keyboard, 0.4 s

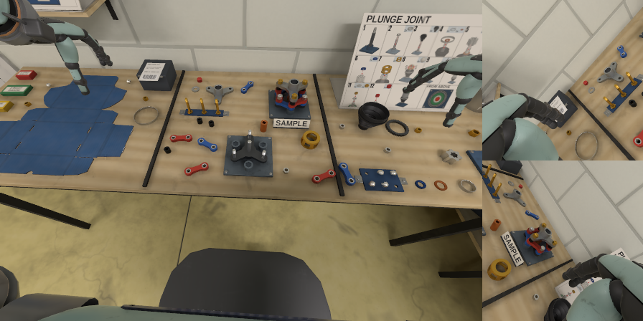R 363 265 290, 0 100 0, -29 0 96, 81, tips 13 -10 103, 18 89 104, 3 90 105. L -294 236 349, 0 100 0, -8 0 -100, 80, tips 13 7 104, 18 -85 105, 3 -86 105. Base. Camera 544, -1 85 52, 100 1 0

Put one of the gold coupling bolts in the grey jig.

L> d49 f56 w60 e6 x36 thumb 0 -13 0 index 0 14 0 middle 0 15 0
